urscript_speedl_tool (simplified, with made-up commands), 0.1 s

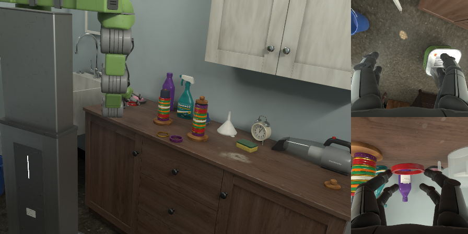R -201 522 1848, 41 57 71, -86 0 50, 66, tips 19 -43 147, 18 38 147, -18 31 147, -18 -33 147. L -727 588 1770, 0 100 0, 92 0 -39, 126, tips 18 74 147, 18 -74 147, -18 -74 147, -18 74 147. Base. Camera 646, 3 31 95, 100 -9 0

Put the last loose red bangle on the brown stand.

right: speedl(in_tool([-0.192, -0.107, -0.065, 0.00, 0.00, 0.00]), a=5)
right: rq_move(153)
right: set_thumb([0.000, 0.000, 0.000])
right: set_index([0.000, 0.000, 0.000])
right: set_middle([0.000, 0.000, 0.000])
right: set_ring([0.000, 0.000, 0.000])
left: speedl(in_tool([0.000, 0.000, 0.000, 0.00, 0.00, 0.00]), a=5)
left: rq_move(0)
left: set_thumb([0.000, 0.000, 0.000])
left: set_index([0.000, 0.000, 0.000])
left: set_middle([0.000, 0.000, 0.000])
left: set_ring([0.000, 0.000, 0.000])
set_base([0.000, 0.000, 0.00])
